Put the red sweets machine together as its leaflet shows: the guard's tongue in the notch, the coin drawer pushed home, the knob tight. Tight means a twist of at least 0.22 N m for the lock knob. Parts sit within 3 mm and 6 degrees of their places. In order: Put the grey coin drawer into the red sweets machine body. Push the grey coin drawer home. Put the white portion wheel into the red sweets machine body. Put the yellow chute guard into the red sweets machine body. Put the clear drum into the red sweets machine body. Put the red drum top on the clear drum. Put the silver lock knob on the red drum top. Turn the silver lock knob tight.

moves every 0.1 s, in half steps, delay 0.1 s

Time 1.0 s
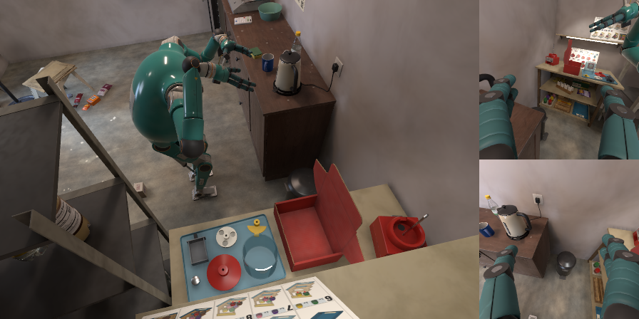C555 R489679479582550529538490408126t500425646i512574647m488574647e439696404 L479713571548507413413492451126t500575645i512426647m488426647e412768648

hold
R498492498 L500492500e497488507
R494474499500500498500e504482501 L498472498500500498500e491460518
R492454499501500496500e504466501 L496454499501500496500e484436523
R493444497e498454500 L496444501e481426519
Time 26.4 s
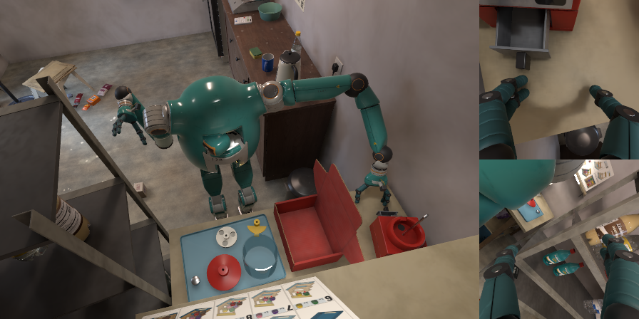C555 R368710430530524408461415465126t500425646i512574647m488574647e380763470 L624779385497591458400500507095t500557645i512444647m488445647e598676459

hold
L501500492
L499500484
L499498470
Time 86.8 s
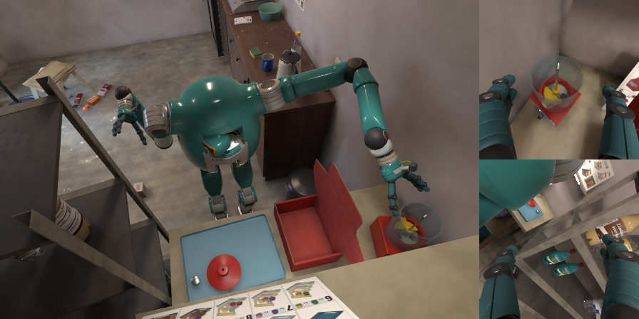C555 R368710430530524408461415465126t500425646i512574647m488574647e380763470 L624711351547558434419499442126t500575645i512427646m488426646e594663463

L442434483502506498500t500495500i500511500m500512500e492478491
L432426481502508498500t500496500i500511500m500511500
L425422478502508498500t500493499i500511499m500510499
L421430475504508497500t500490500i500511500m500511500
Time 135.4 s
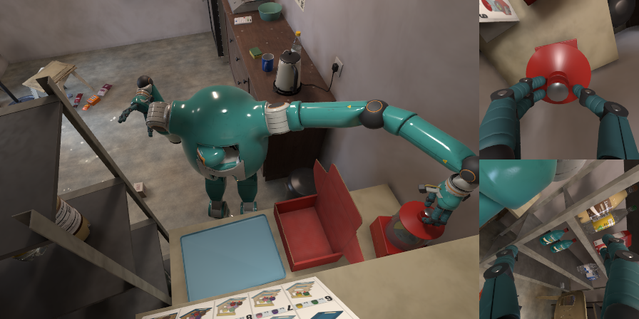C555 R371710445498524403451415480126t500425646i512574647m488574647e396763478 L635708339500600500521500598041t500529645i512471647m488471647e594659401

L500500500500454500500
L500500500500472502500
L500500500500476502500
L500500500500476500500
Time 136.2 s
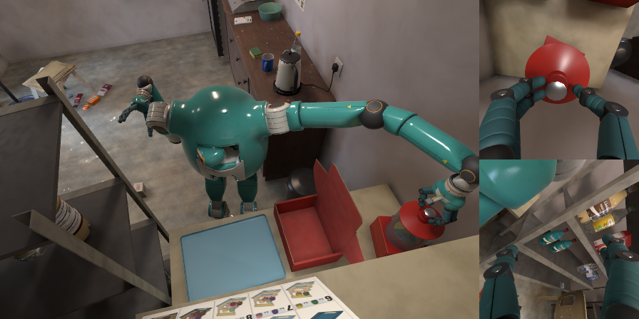C555 R371710445498524403451415480126t500425646i512574647m488574647e396763478 L635708339500600500468500595041t500529645i512471647m488471647e594659400

L502498500500486500500
Le493488493
hold
hold
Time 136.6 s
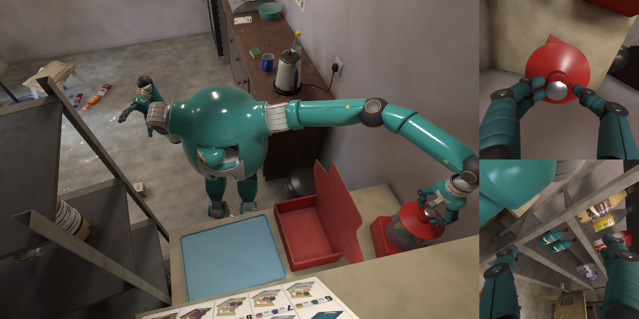C555 R371710445498524403451415480126t500425646i512574647m488574647e396763478 L635708339500600500460500592041t500529645i512471647m488471647e592655399

hold
hold
L500498500500506500500t500496500i500504500m500504500
L500500500500516500500t500489500i500512500m500512500
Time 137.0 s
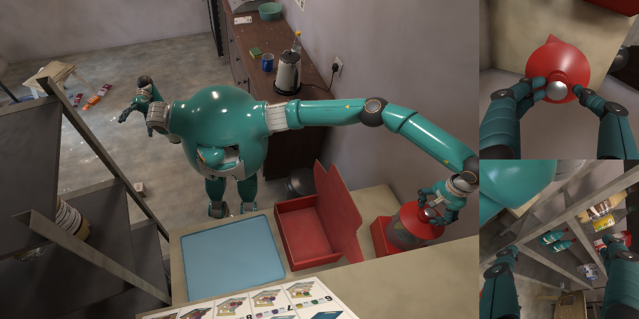C555 R371710445498524403451415480126t500425646i512574647m488574647e396763478 L635708339500600501460499592041t500529645i512471647m488471647e591655399

L502500500500540500500t500489500i500512500m500512500e505512503
L502500500500564500500t500488500i500513500m500501500
L502502502500588500500t500498499i500502499m500503499e513524504
L502502502500608498500t500492496i500506497m500508497
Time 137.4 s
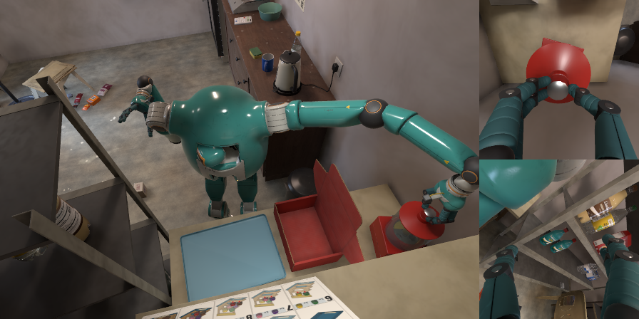C555 R371710444498524403451415480126t500425646i512574647m488574647e396763478 L635708338500600500495499600027t500522647i512480648m488476647e592656399

L504502499500618498500t500485493i500510495m500514495
L502500498502618498500t500486494
L502500498502618498500t500485494i500511496m500514496
L501500496500618500500m500513496
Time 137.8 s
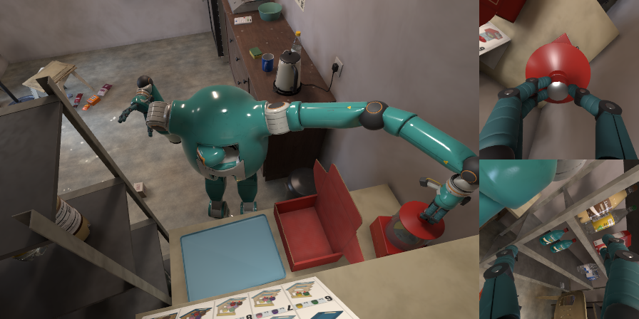C555 R371710445498524403451415480126t500425646i512574647m488574647e396763478 L636708339501600501572499569025t500521645i512480646m488478646e594659400

L499500496500616500500
L499500494500616498500
L497498494500618498500
L497498494500618498500
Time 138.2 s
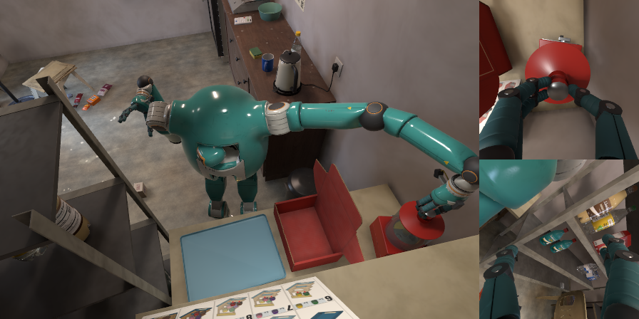C555 R371710445498524403451415480126t500425646i512574647m488574647e396763478 L636708338501600500600499491025t500521645i512480646m488478646e594660399

L495500495500618500500
L493498495500618500500
L491498495500618498500
L491498495500618498500e498494500
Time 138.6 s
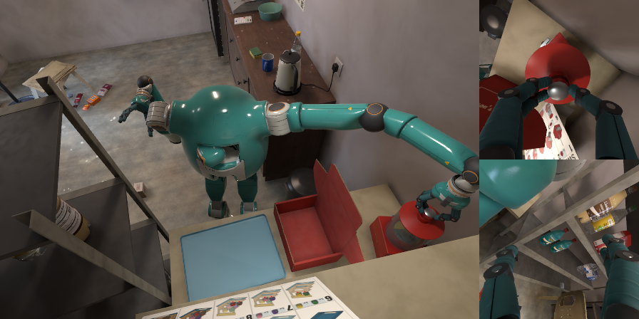C555 R371710445498524403451415480126t500425646i512574647m488574647e396763478 L636708338500600500557500418025t500522645i512481646m488479646e594661399

L491498497500618500500
L489498498500618500500
L490500500500618500500
L490500502500616498500
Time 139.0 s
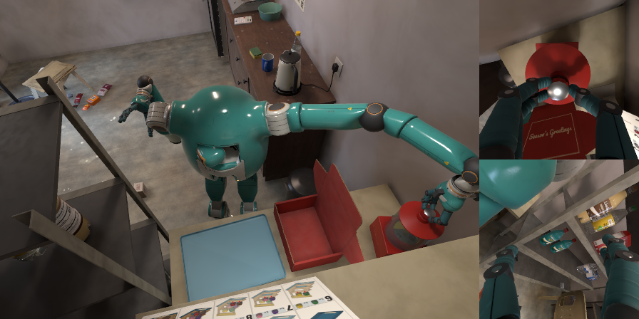C555 R371710444498524403451415480126t500425646i512574647m488574647e396763478 L636708337500600499474499403025t500522645i512481646m488479646e594660399

L492498501500616498500
L492498503502618500500
L493500505502618500500
L493498505502618500500
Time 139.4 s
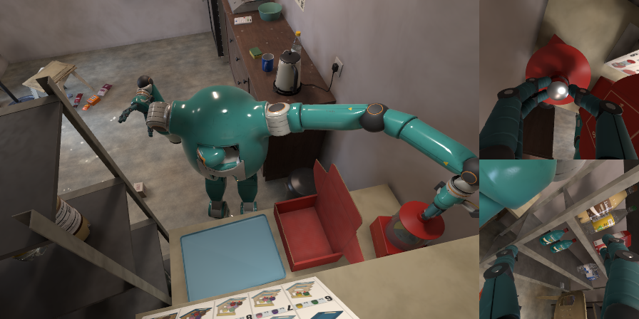C555 R371710444498524403451415480126t500425646i512574647m488574647e396763478 L635708337500600499415500448025t500521645i512480646m488478646e594661400

L495498507502616500500e499498504
L497500507502616500500
L499500506500618500500
L499498506500610500500
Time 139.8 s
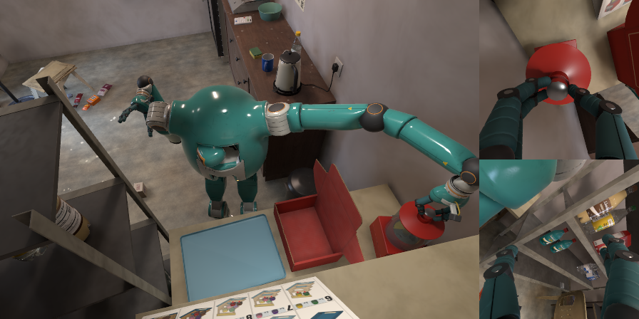C555 R371710444498524403451415480126t500425646i512574647m488574647e396763478 L635708338500600500409500541025t500520645i512480646m488477646e594661400

L501498506500568500500
L501500504502524500500
hold
L501498504500500500500
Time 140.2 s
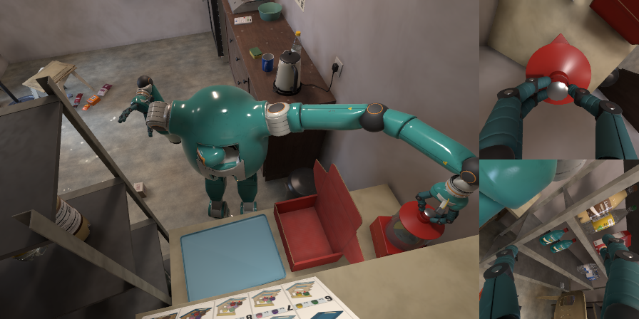C555 R371710444498524403451415480126t500425646i512574647m488574647e396763478 L635708338500600500433500575025t500520645i512480646m488477646e595662400

hold
hold
L501500504500494500500t500489496i500509497m500510497
L501500504502486500500t500496499i500503499m500504499
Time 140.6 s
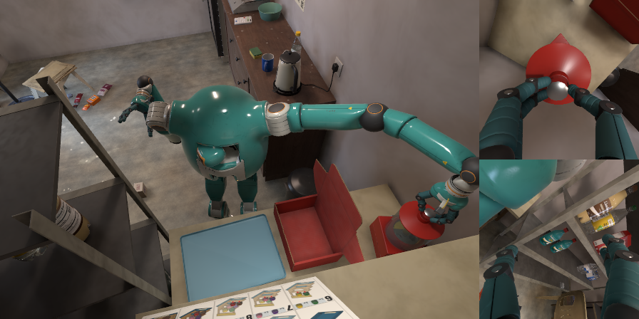C555 R371710444498524403451415480126t500425646i512574647m488574647e396763478 L635708338500600500434500575025t500521645i512480646m488477646e595662400

L501498504502468500500t500501500i500499500m500499500
L501500504500444502500t500502500i500498500m500498500
L501500504500416502500t500503500i500497500m500497500e496496503
L501500504500392502500t500504500i500496500m500497500
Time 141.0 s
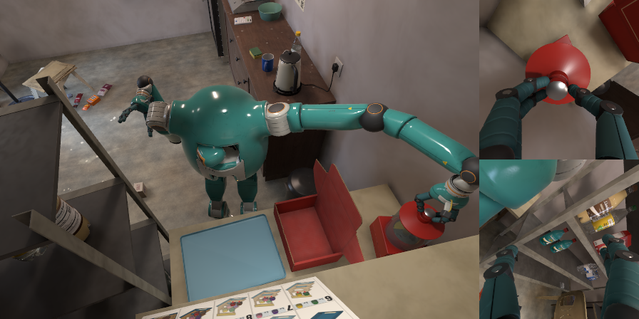C555 R371710444498524403451415480126t500425646i512574647m488574647e396763478 L635708338499600500414499552030t500522645i512477647m488475647e595662400

L498498500500382500500t500506500i500495500m500497500
L500500500500380500500i500495500
L500500500500382502500i500497500
L500500500500382502500t500502501i500499500
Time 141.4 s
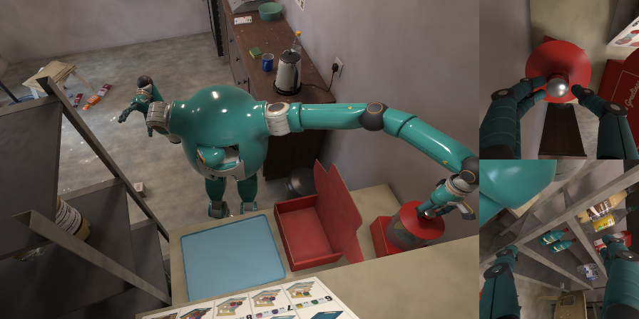C555 R371710445498524403451415480126t500425646i512574647m488574647e396763478 L635708338500600500402500479039t500528645i512472647m488472647e595661400

L500500498500382500500i500501500e496494501
L502500498500380500500
L502498500498380502500
L502500502498382502500
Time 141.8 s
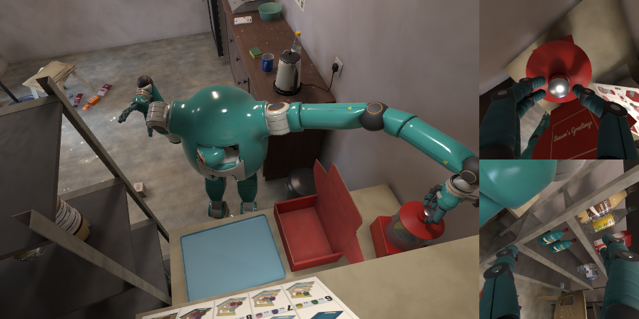C555 R371710445498524403451415480126t500425646i512574647m488574647e396763478 L635708338500600500464500407041t500530646i512471647m488471647e594661400

L502502502500382500500
L502502500500382500500
L500500500500382502500
L500498500500382502500e496494499
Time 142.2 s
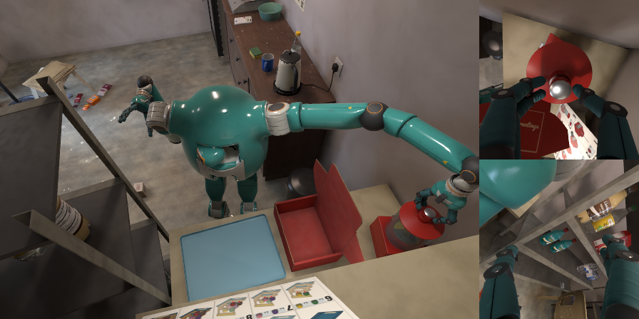C555 R371710445498524403451415480126t500425646i512574647m488574647e396763478 L635708338500600500549500413041t500530646i512471647m488471647e595661400

L500500500500382502500
L500500502498380500500
L500502502500380500500
L502498502500382502500
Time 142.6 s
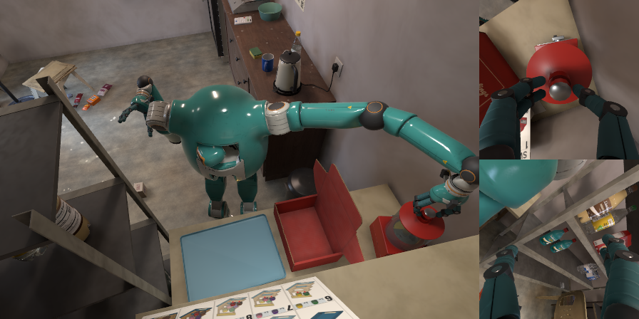C555 R371710444498524403451415480126t500425646i512574647m488574647e396763478 L635708339501600500598499482041t500530646i512471647m488471647e594660401

L500500500500382502500
L500500500498382502500
L498500502498382500500e499492504
L498500502500380500500
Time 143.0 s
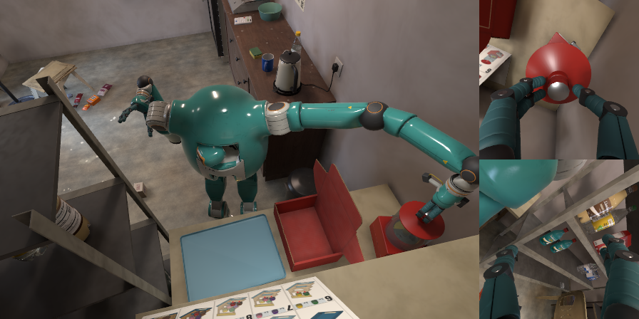C555 R371710444498524403451415480126t500425646i512574647m488574647e396763478 L636708339500600500577500564041t500530646i512471647m488471647e594661401

L498498500500380502500
L500498502498388502500
L500502500500422502500
L500500500500458500500
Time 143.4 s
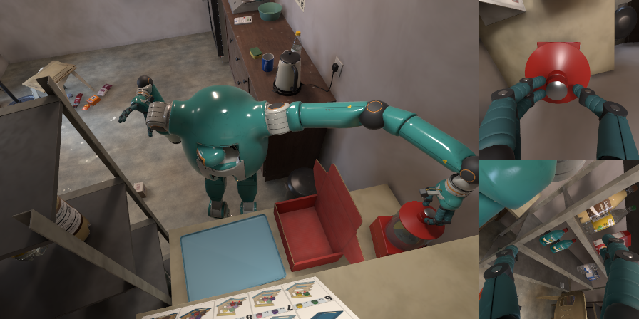C555 R371710444498524403451415480126t500425646i512574647m488574647e396763478 L635708339500600500504500600041t500530646i512471647m488471647e594660401

L498500498500476500500
L498500500500480500500
L500500500500482500500
L500500500500482500500
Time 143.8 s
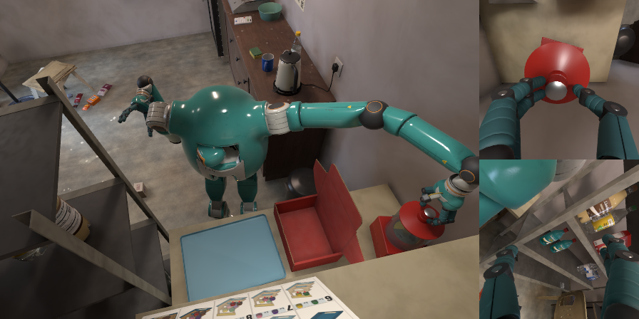C555 R371710445498524403451415480126t500425646i512574647m488574647e396763478 L635708339500600501485499599041t500530646i512471647m488471647e594660401

L500500500500480500500
L500500500500480500500
L500500500500480500500
L500500498500482500500e492488499
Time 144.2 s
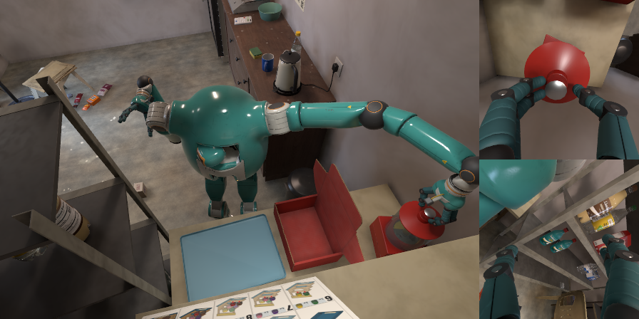C555 R371710445498524403451415480126t500425646i512574647m488574647e396763478 L635708339501600501471500596041t500530646i512471647m488471647e594660401

L498502498500486502500e487478496
L498498500498490500500e489472498
hold
L502500502500500500500
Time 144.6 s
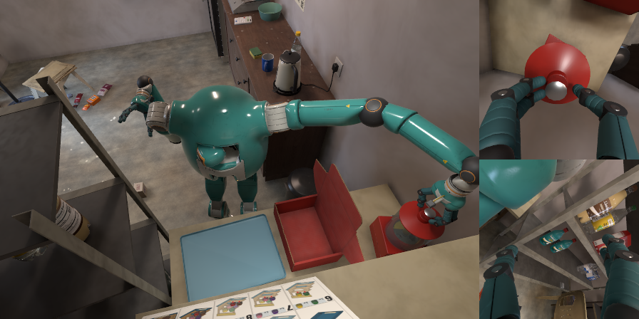C555 R371710444498524403451415480126t500425646i512574647m488574647e396763478 L635708339500600500461500592041t500530646i512471647m488471647e592656400

hold
hold
L500500500500506500500t500492500i500508500m500508500
L500500500500516500500t500487500i500513500m500512500
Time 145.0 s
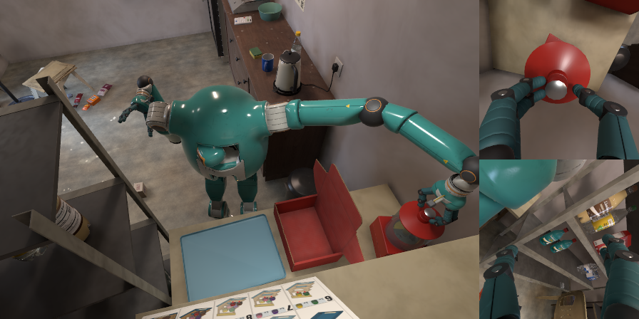C555 R371710444498524403451415480126t500425646i512574647m488574647e396763478 L635708339500600500462500593041t500529646i512472647m488472647e592655400

L500500500500538500500t500487500i500513500m500512500e507512503
L500500502500564500500t500499499i500502499m500502499
L502500502502590498500t500495496i500504497m500505497e509518503
L502500502502608498500t500488493i500510495m500511495
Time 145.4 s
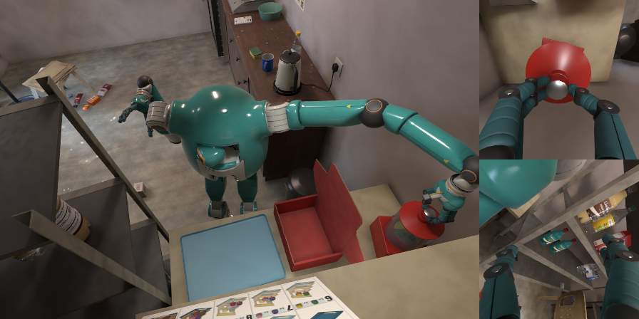C555 R371710444498524403451415480126t500425646i512574647m488574647e396763478 L635708339500600500497500600028t500522646i512477648m488476648e593657400

L504500501500616500500t500484493i500512495m500513495
L504498499500618500500t500487496i500510497m500511497
L502498498500616498500t500486495i500511496m500512496
L501498496500616498500
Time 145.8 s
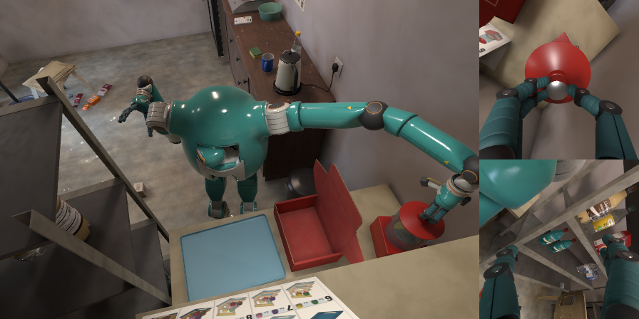C555 R371710444498524403451415480126t500425646i512574647m488574647e396763478 L636708339500600500566500575025t500520644i512478646m488477646e594659400

L499498496500618498500
L499498496500618498500t500488495i500510497m500511497
L497498494500616498500t500486495i500511497m500512497
L497498494502616498500
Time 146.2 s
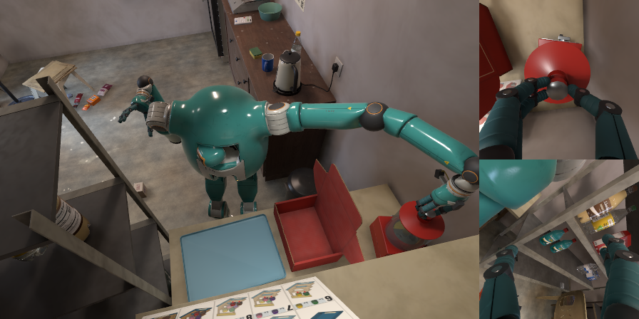C555 R371710445498524403451415480126t500425646i512574647m488574647e396763478 L636708338500600499600500499025t500520645i512479646m488478646e594660399

L495498495502618498500
L495498495500618498500t500485494i500510497e498496498
L493498497500618500500
L491498497500616500500
